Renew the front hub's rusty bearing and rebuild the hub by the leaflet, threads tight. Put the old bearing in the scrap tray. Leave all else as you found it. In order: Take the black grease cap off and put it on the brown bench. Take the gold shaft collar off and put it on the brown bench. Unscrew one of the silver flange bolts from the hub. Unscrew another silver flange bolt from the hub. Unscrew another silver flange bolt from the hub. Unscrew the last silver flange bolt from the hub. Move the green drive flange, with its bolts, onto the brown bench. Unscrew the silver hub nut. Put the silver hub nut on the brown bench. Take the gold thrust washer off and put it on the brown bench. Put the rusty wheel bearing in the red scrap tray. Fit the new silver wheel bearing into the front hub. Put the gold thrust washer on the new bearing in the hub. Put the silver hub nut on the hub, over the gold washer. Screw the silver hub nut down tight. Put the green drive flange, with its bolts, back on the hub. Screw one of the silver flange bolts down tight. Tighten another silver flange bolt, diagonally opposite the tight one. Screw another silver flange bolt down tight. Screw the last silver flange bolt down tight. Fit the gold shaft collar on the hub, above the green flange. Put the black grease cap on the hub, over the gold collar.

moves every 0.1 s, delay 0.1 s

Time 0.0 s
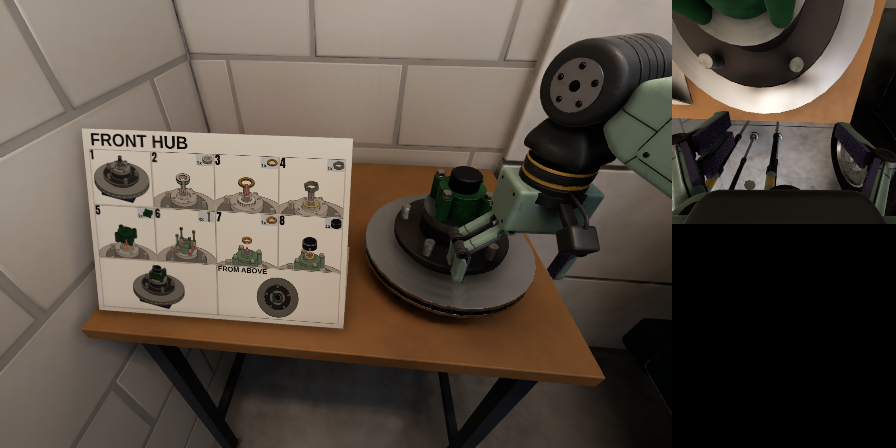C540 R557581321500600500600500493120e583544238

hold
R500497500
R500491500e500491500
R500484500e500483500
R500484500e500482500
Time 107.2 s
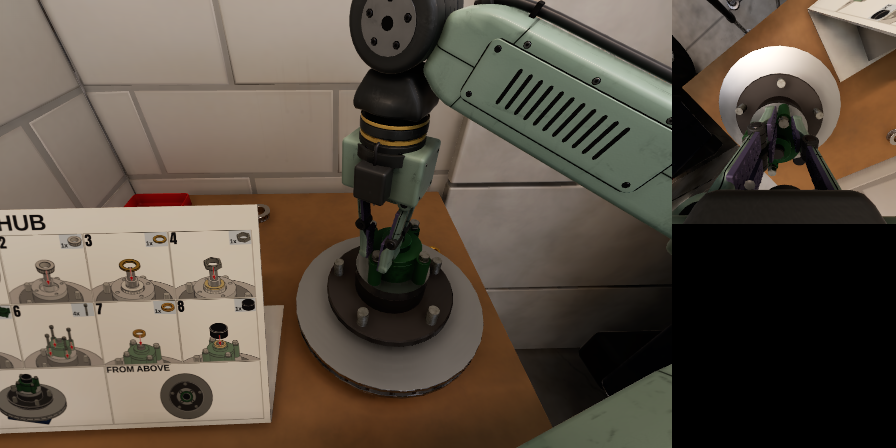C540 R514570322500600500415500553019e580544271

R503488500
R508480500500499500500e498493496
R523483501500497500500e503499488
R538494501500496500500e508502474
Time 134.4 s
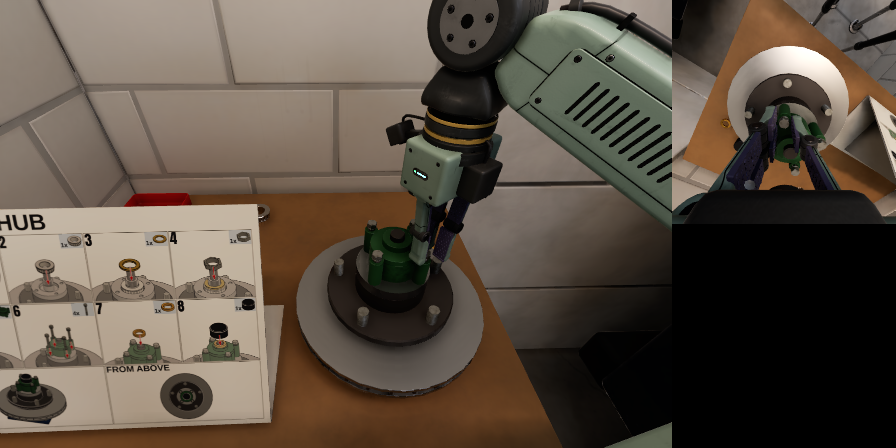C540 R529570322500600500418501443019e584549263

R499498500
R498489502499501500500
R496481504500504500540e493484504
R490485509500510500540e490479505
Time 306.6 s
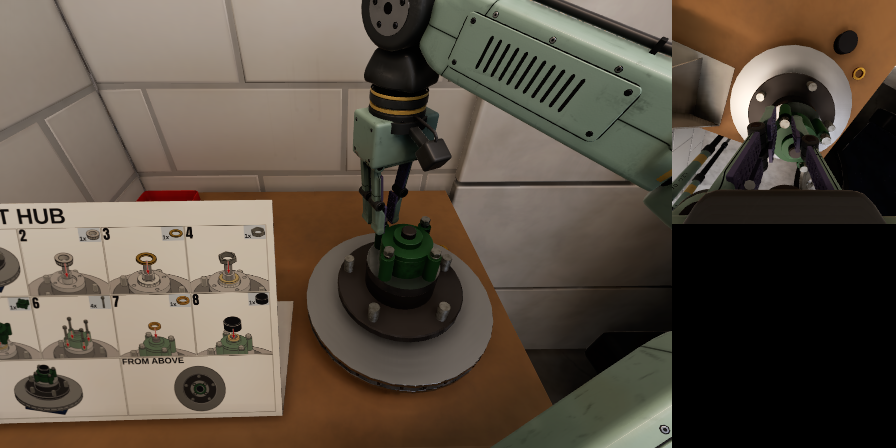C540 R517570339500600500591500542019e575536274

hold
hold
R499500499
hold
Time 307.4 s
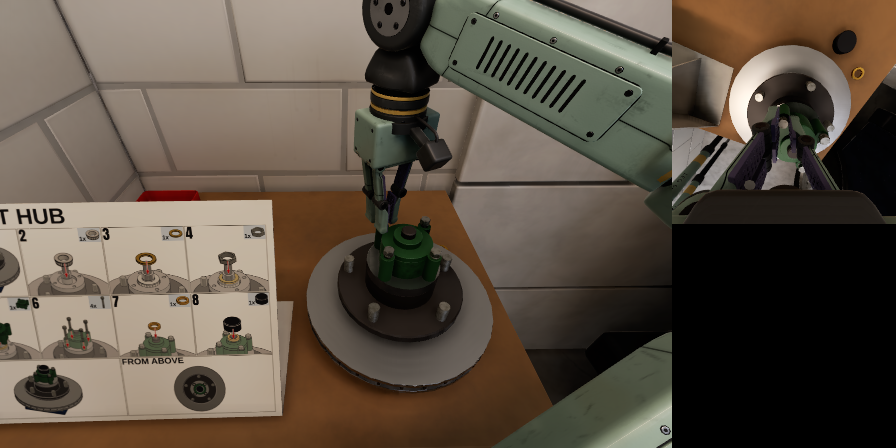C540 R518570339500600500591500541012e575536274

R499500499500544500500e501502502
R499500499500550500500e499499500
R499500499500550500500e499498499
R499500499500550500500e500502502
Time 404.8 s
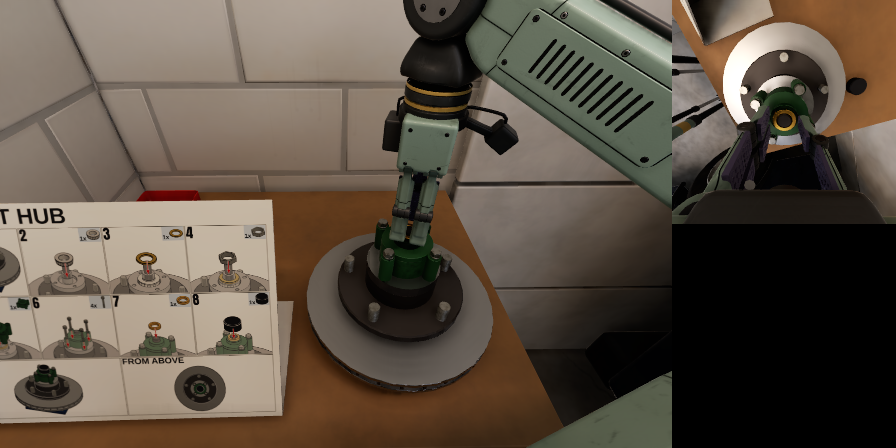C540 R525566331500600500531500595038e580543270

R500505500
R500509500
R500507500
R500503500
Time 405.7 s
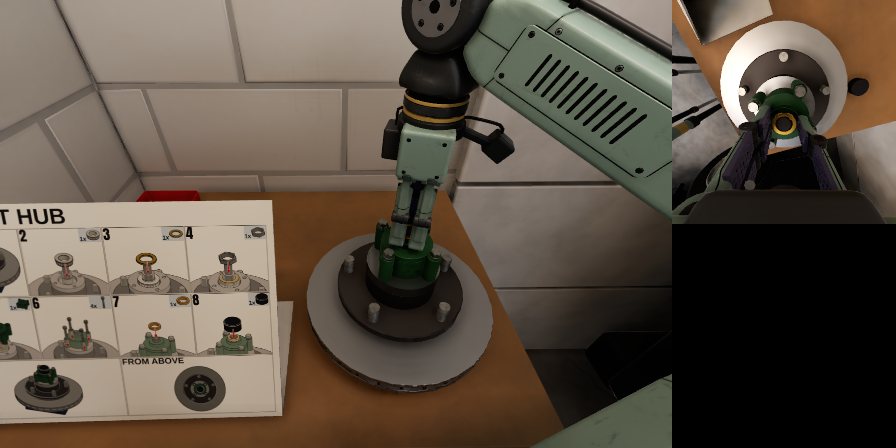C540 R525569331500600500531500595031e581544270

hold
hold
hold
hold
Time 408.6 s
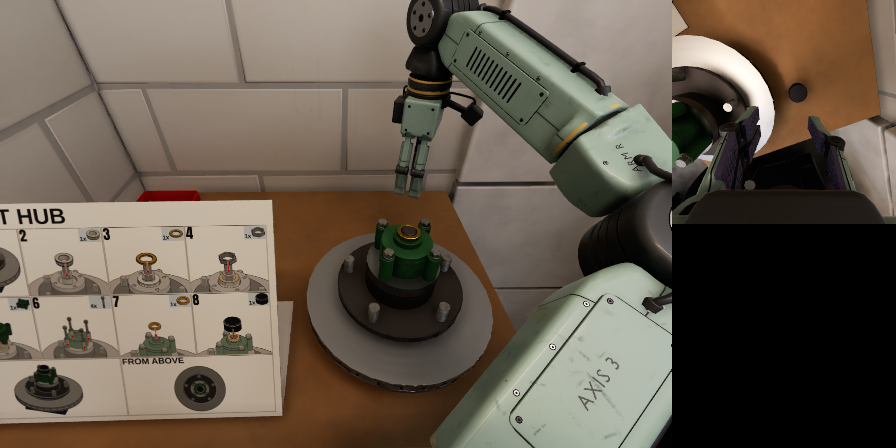C540 R536578375500600499541501591062e569547297

R503553512501503499500e507526504
R501552507501503499500e508526502
R501544504501502500500e508522499
R500535501e507517497
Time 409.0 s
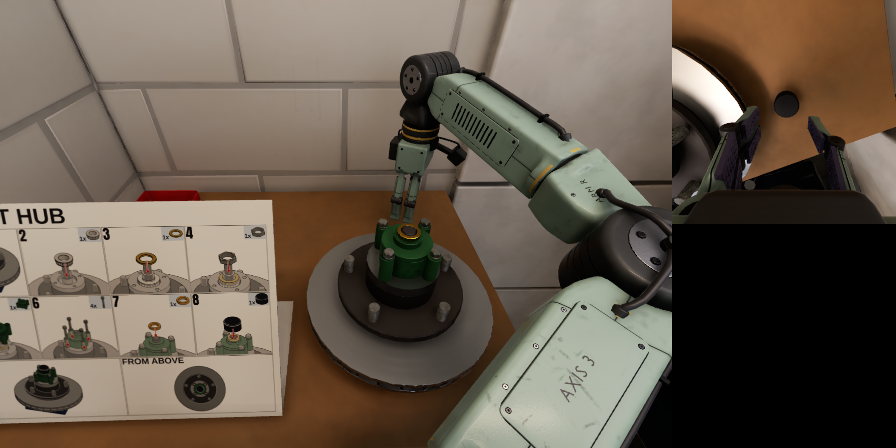C540 R537599381500600499545501589062e571558300

R500520500501501500500
hold
hold
hold
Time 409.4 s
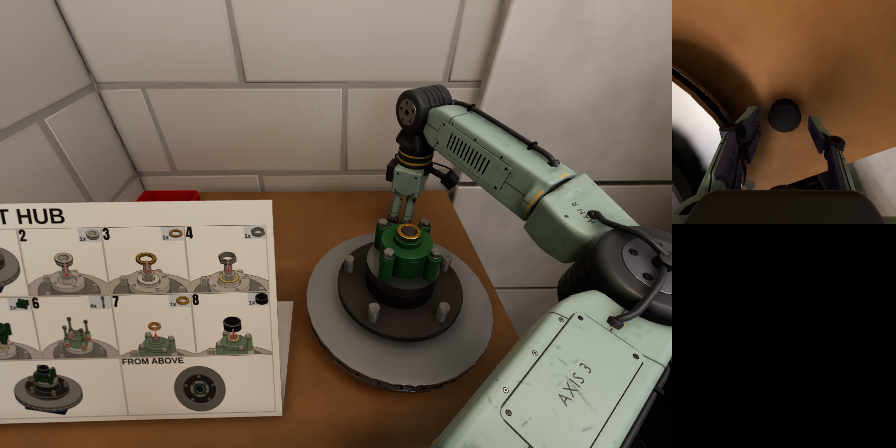C540 R537609381500600500546500589062e573562299

hold
R500506500
R501512500
R501515500
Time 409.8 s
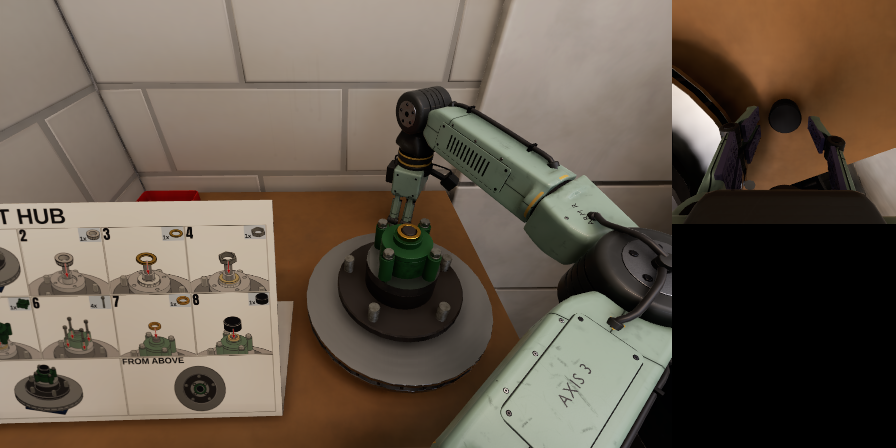C540 R537610381500600500546500589062e573563299

R501513500
R500507500
R500503500
hold
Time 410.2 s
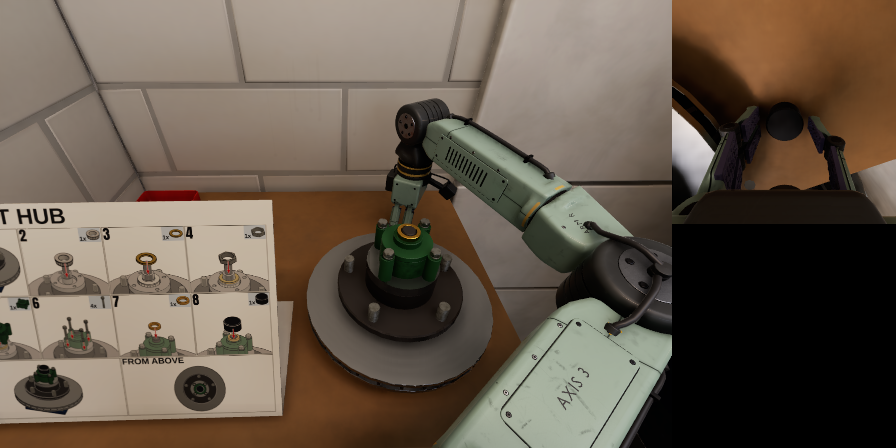C540 R538615381500600500546500589062e574565299

R500500500500500500470
hold
hold
hold
hold
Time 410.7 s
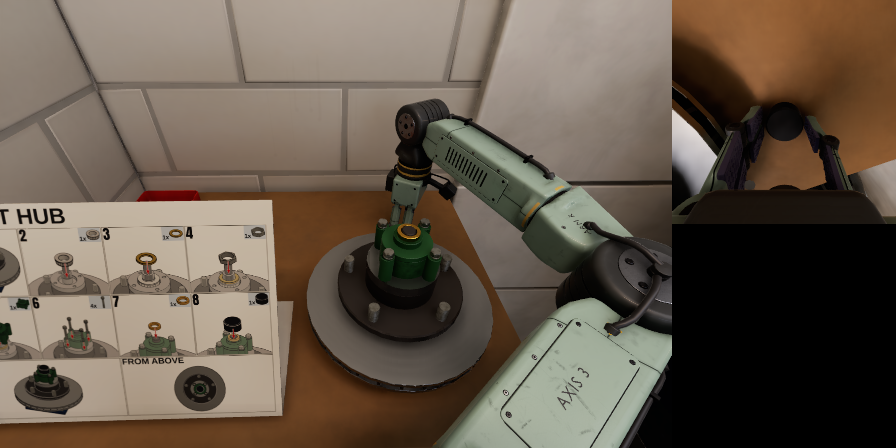C540 R538615381500600500546500589049e574566299

hold
hold
hold
hold
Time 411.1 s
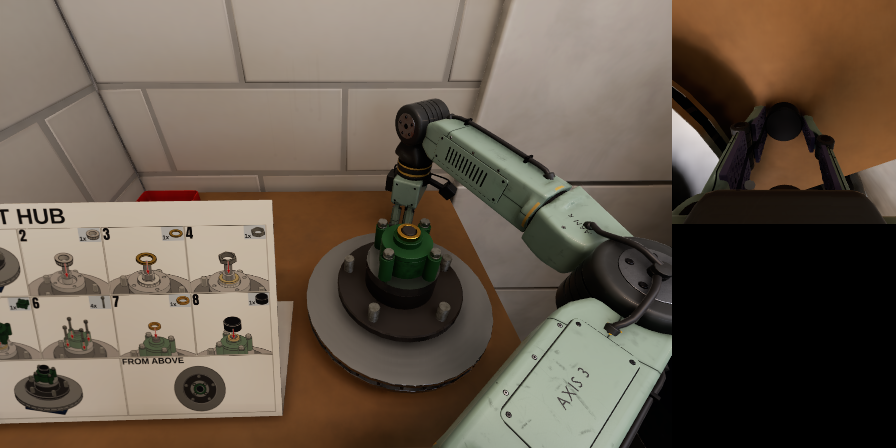C540 R538615381500600500546500589045e574566299

hold
R500484500
R500467500e495482501
R500453500e492473501
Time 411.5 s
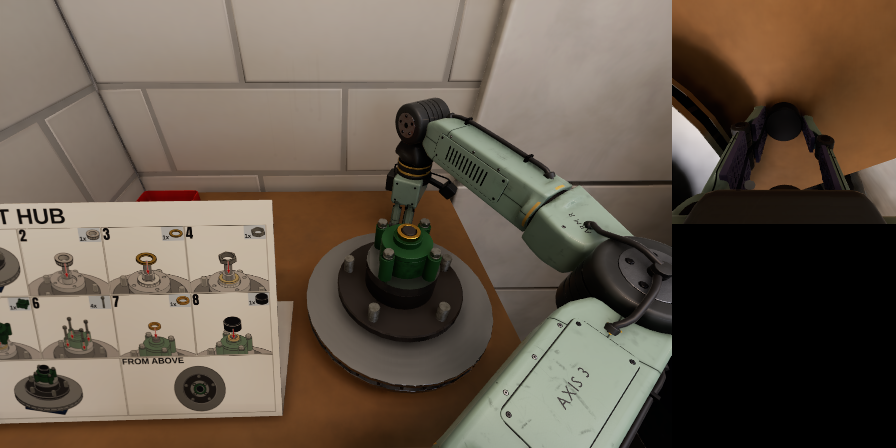C540 R538613381500600500546500589045e573565299

R500447499e491472500
R499443496e490472500
R498444491e491473498
R496445484e493473494
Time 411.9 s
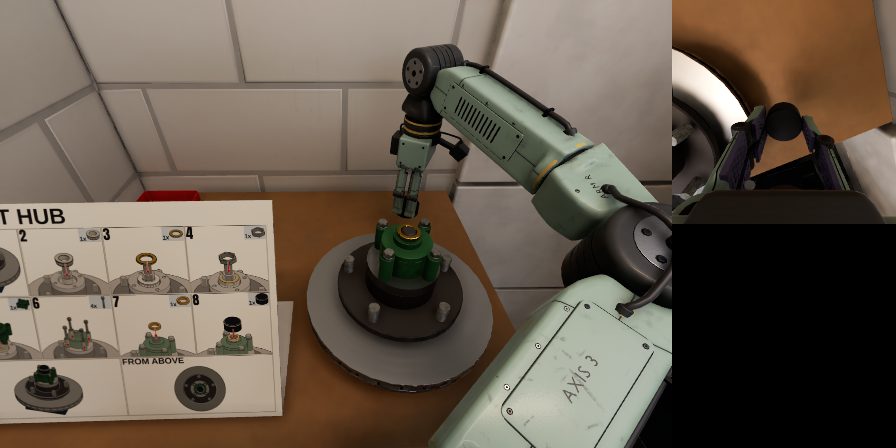C540 R538591380500600500546500589045e570553299

R494449478e495475490
R493453470e499477484
R491458463e503479479
R490466456e507482474
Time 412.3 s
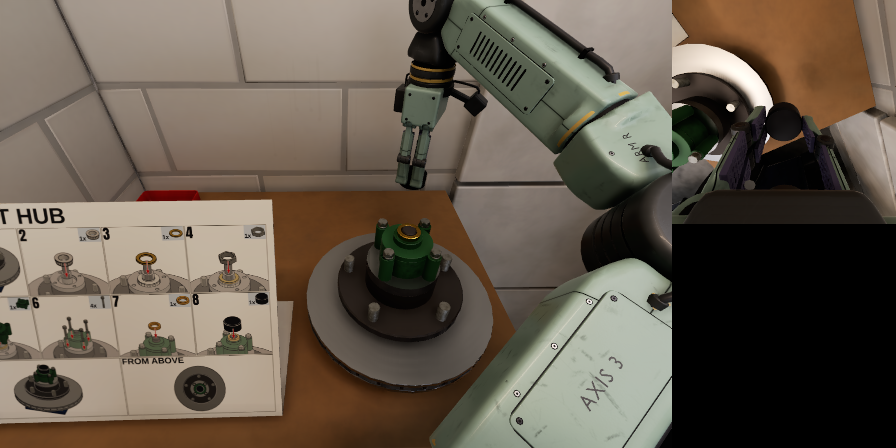C540 R535569372500600501546499589045e568543294

R489474451e510487470
R488483447e512492468
R487489445e513495467
R488496448498500501500e513498469
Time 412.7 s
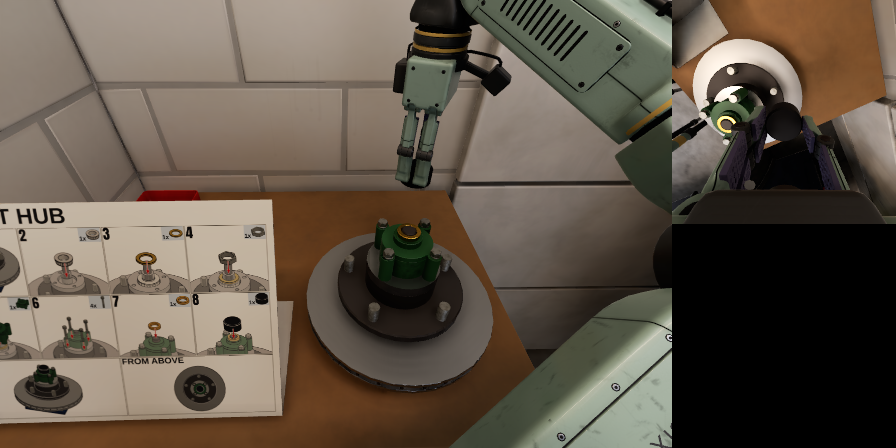C540 R530557352501600501546498589045e572537282

R489502453e512501471
R492511468
R495517482
R498514493
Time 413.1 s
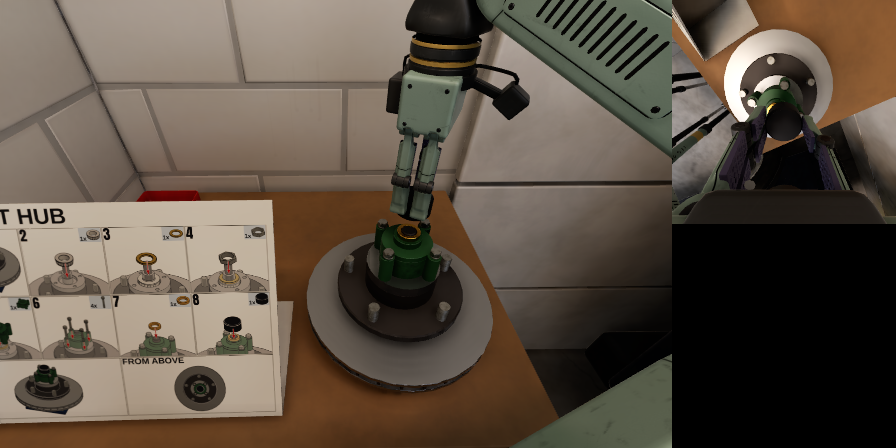C540 R526558333501600501546499589045e577537270

hold
hold
R500500500
hold
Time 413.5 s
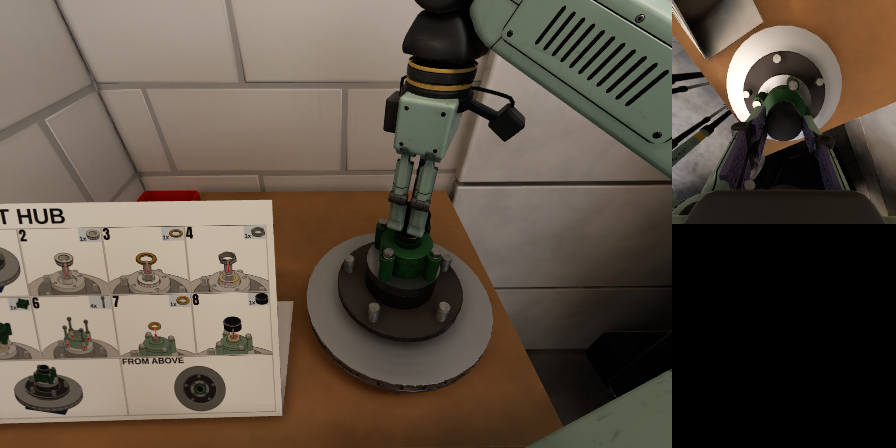C540 R525561331500600500546500589045e578539269

hold
R500506500500493500500
R500512500500486500500
R501512500500483500500e505513504
R501506500500484500500e502502498
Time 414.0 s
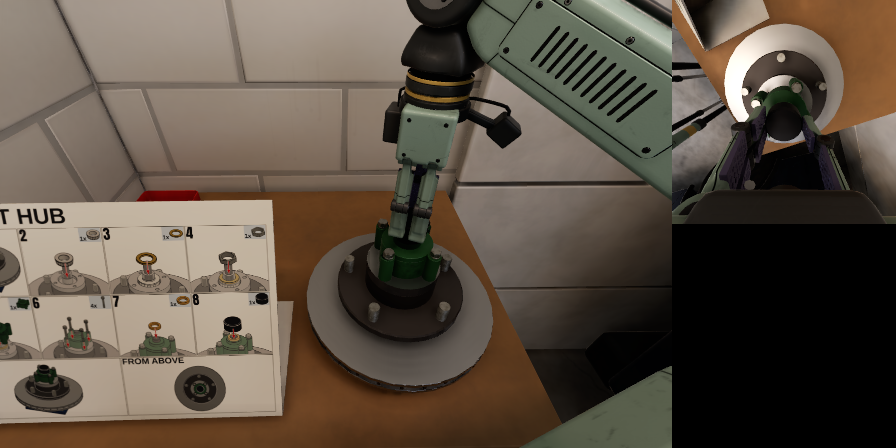C540 R525565331500600500534500594045e579542270

R500504500500484500500e500497495
R499504500500483500500e501500498
R500504500500483500500e502506502
R500504500500485500500e502503500
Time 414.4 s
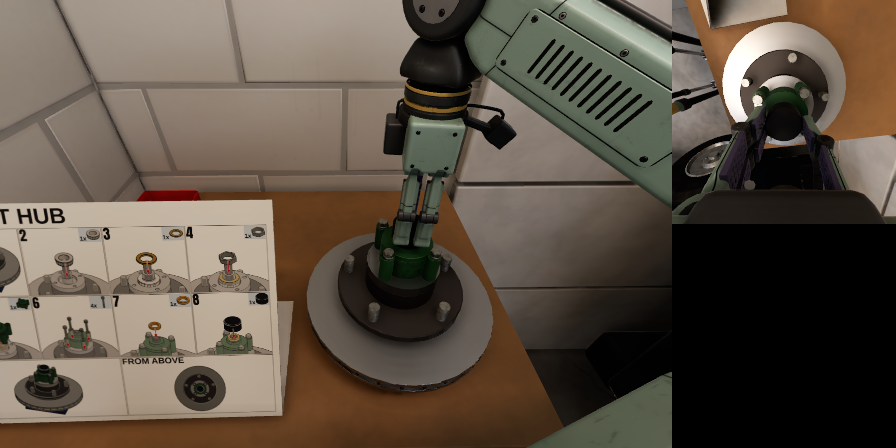C540 R525567331500600500510500599045e580543270

R500505500500491500500e500497495
R500505500e500494492
R500505500500499500500e500498495
R500507500e501501498
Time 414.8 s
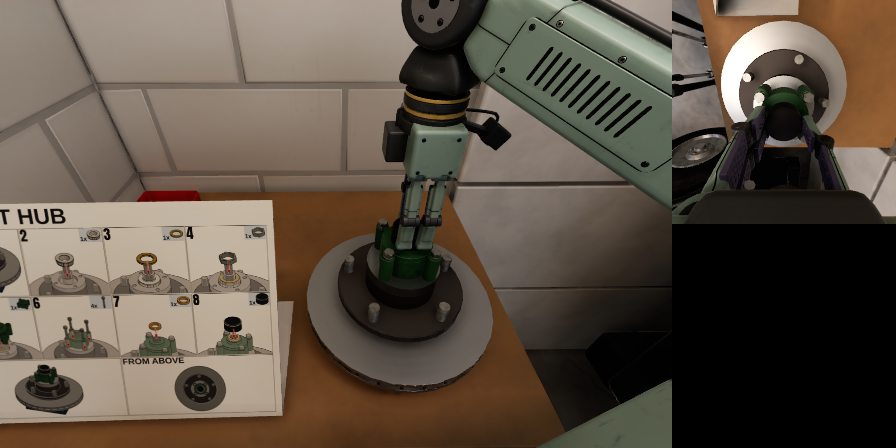C540 R526568331500600500499500600045e580542269

hold
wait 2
R500503500
R500500500
R500498500
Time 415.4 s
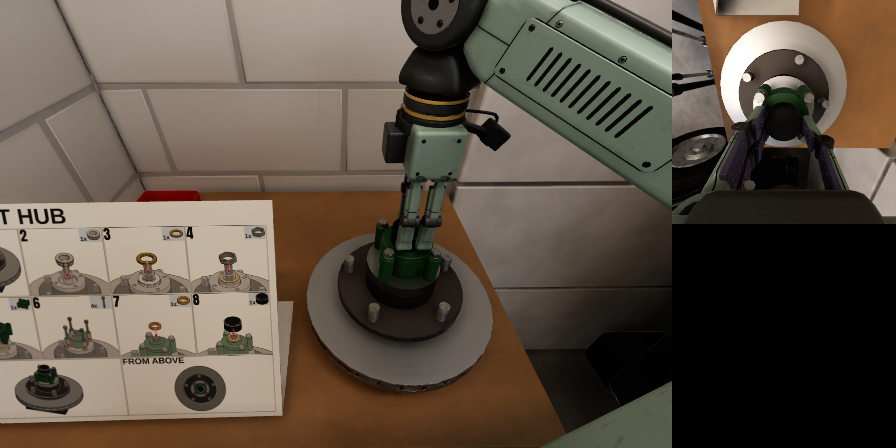C540 R525568331500600500498500600045e580542268

R500497500
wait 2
R500498500
R500499500500500500519
R500500500
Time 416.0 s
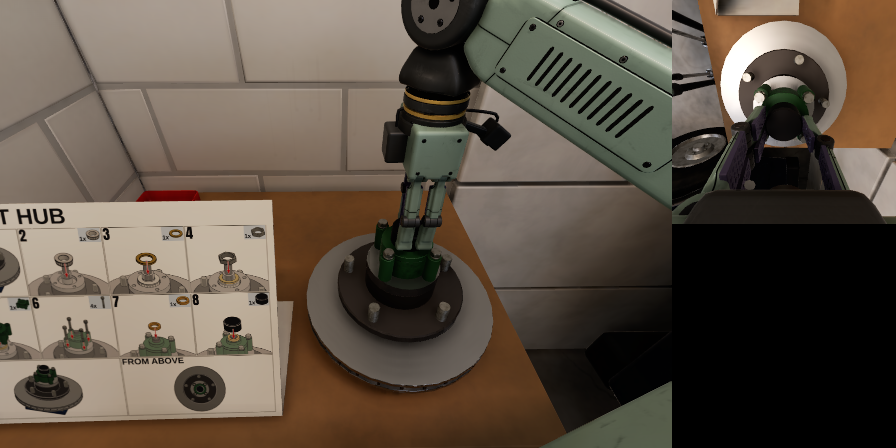C540 R525568331500600500499500600045e580542268

hold
hold
hold
hold
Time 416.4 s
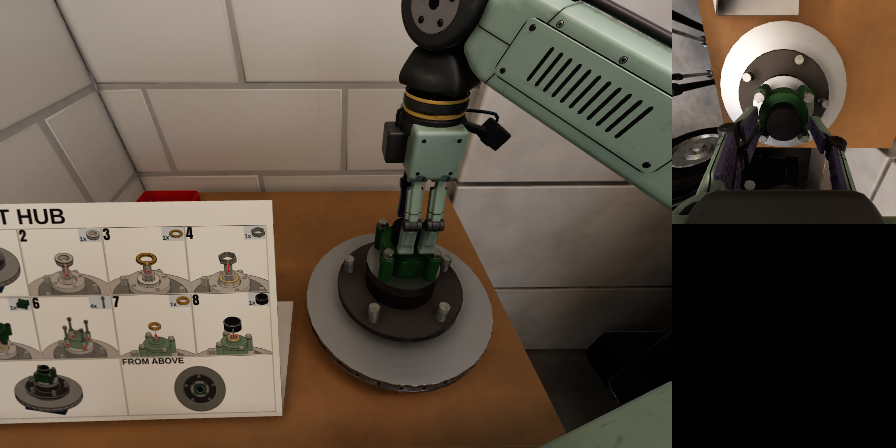C540 R525568331500600500498500600064e580542268

R500498500
R499488500
R497478500
R488477500e490483505
R479483500e488482507
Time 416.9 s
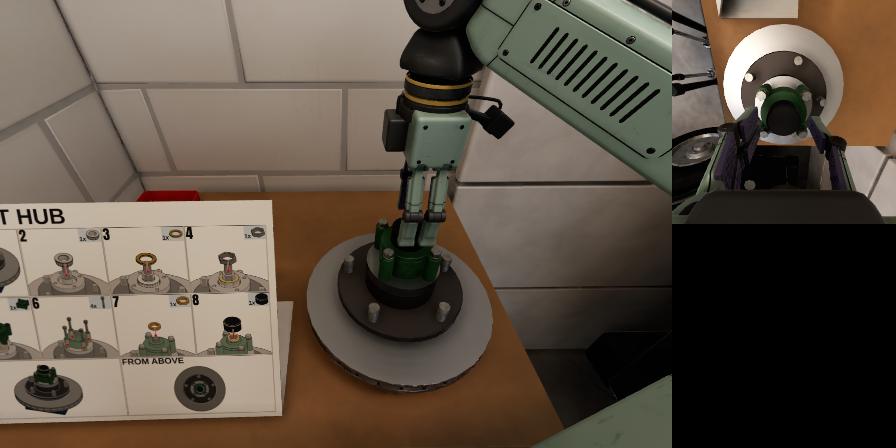C540 R525563331500600500498500600064e579540269

R467490499e485482512
R457494499e482482517
R452497499e481489527
R451497499e481495533
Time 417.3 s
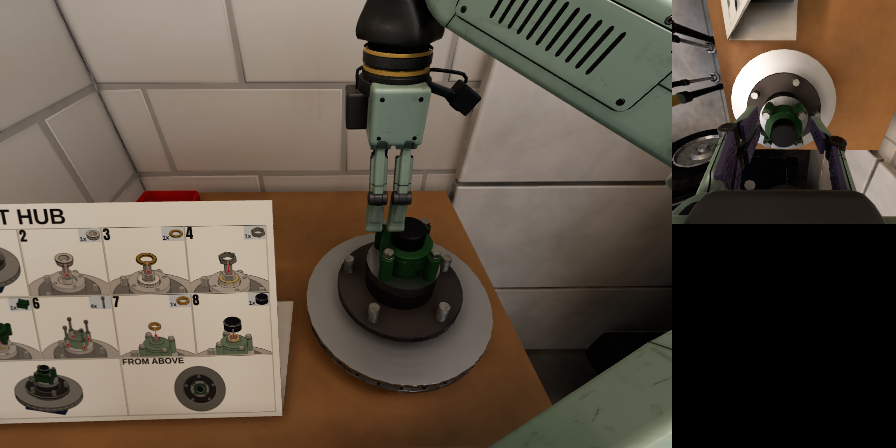C540 R512558331500600500498500600064e573532274

R459498499e483498531
R468498499e486503528
R482499500e492506520
hold
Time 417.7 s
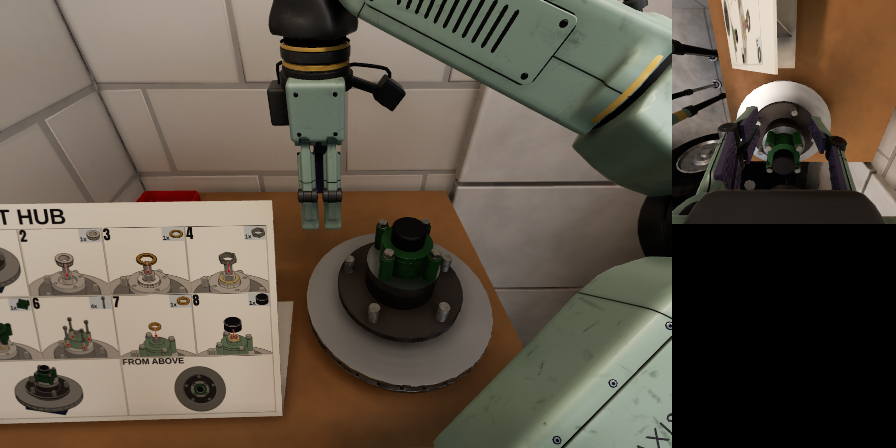C540 R495557331501600500499500600064e565531287

R500500500
hold
hold
hold
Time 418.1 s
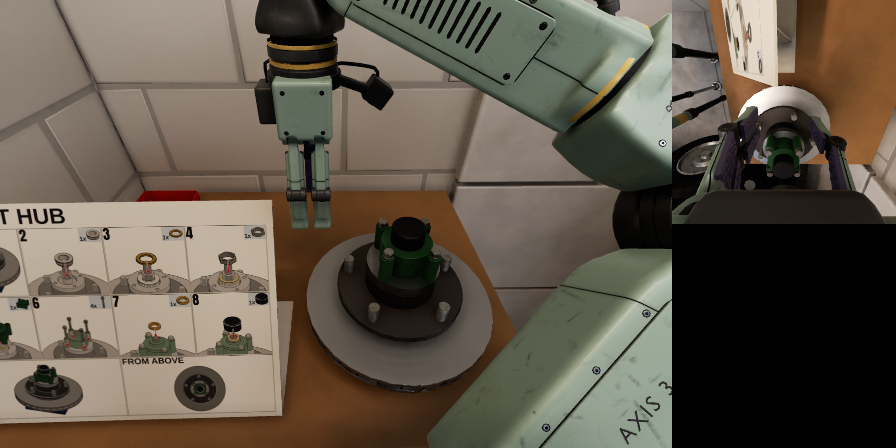C540 R493557331500600500499500600064e565532289

hold
hold
hold
hold
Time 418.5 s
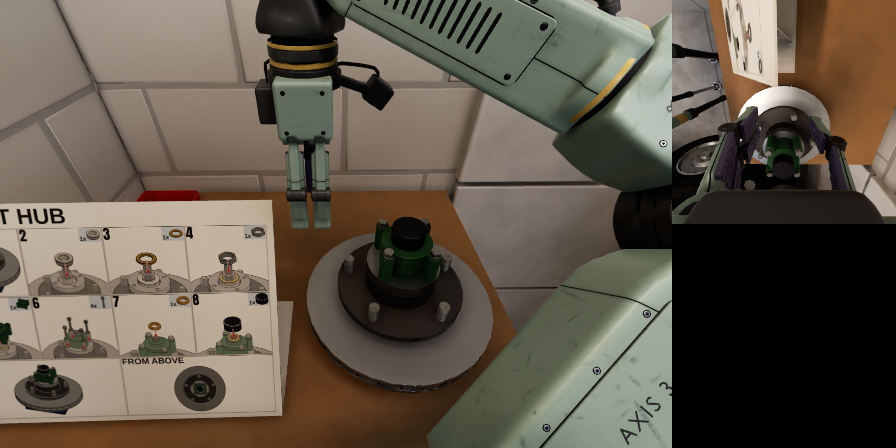C540 R493557331500600500499500600064e565532289

hold
hold
hold
hold
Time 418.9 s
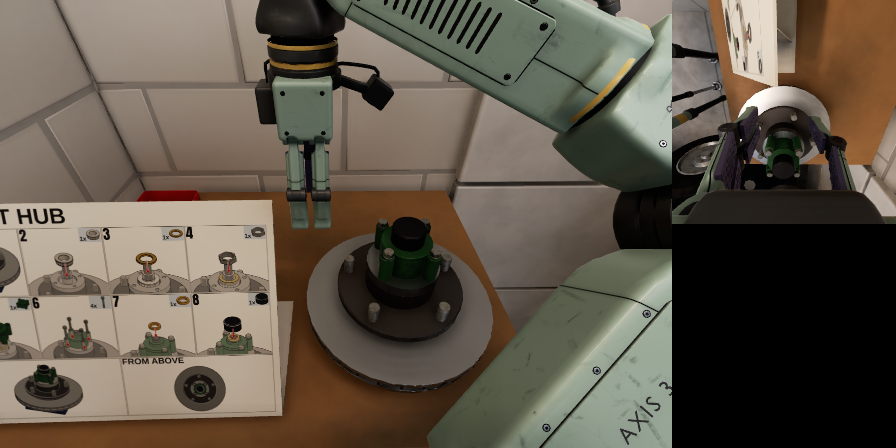C540 R493557331500600500499500600064e565532289

done
